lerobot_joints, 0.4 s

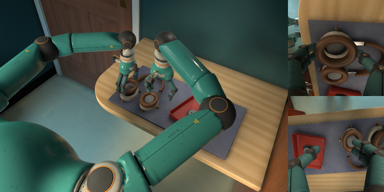R joints 124 63 -77 91 104 -94 -27, 555 -163 144, -1 0 -100, 12 99 0, 72, tips 0 -45 145, 12 44 146, -12 44 147. L joints 120 34 -75 66 -87 92 54, 597 5 75, 1 -1 -100, 100 -9 1, 87, tips 0 54 146, 12 -50 147, -12 -50 147. Torso joints 352. Base. Camera -68 -395 816, 62 30 -72, 46 -89 2
{"right_j1.pos": 124.0, "right_j2.pos": 63.0, "right_j3.pos": -77.5, "right_j4.pos": 90.6, "right_j5.pos": 103.6, "right_j6.pos": -94.1, "right_j7.pos": -27.0, "right_grip.pos": 57, "right_thumb_x.pos": 0.0, "right_thumb_y.pos": -44.9, "right_thumb_z.pos": 145.4, "right_index_x.pos": 11.5, "right_index_y.pos": 43.6, "right_index_z.pos": 146.3, "right_middle_x.pos": -11.5, "right_middle_y.pos": 44.1, "right_middle_z.pos": 147.0, "left_j1.pos": 120.1, "left_j2.pos": 33.6, "left_j3.pos": -74.7, "left_j4.pos": 66.2, "left_j5.pos": -87.0, "left_j6.pos": 91.8, "left_j7.pos": 53.5, "left_grip.pos": 69, "left_thumb_x.pos": 0.0, "left_thumb_y.pos": 54.0, "left_thumb_z.pos": 145.5, "left_index_x.pos": 11.5, "left_index_y.pos": -50.2, "left_index_z.pos": 146.6, "left_middle_x.pos": -11.5, "left_middle_y.pos": -50.4, "left_middle_z.pos": 146.5, "t1.pos": 351.9, "forward.pos": 0.0, "left.pos": 0.0, "turn_left.pos": 0.0}

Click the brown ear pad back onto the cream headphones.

{"right_j1.pos": 124.0, "right_j2.pos": 63.0, "right_j3.pos": -77.5, "right_j4.pos": 90.6, "right_j5.pos": 103.6, "right_j6.pos": -94.1, "right_j7.pos": -27.0, "right_grip.pos": 57, "right_thumb_x.pos": 0.0, "right_thumb_y.pos": -45.1, "right_thumb_z.pos": 145.4, "right_index_x.pos": 11.5, "right_index_y.pos": 43.4, "right_index_z.pos": 146.2, "right_middle_x.pos": -11.5, "right_middle_y.pos": 44.6, "right_middle_z.pos": 147.0, "left_j1.pos": 118.4, "left_j2.pos": 33.3, "left_j3.pos": -75.4, "left_j4.pos": 66.8, "left_j5.pos": -88.1, "left_j6.pos": 90.0, "left_j7.pos": 53.8, "left_grip.pos": 57, "left_thumb_x.pos": 0.0, "left_thumb_y.pos": 16.0, "left_thumb_z.pos": 140.5, "left_index_x.pos": 11.5, "left_index_y.pos": -20.5, "left_index_z.pos": 143.5, "left_middle_x.pos": -11.5, "left_middle_y.pos": -21.6, "left_middle_z.pos": 143.5, "t1.pos": 351.9, "forward.pos": 0.0, "left.pos": 0.0, "turn_left.pos": 0.0}
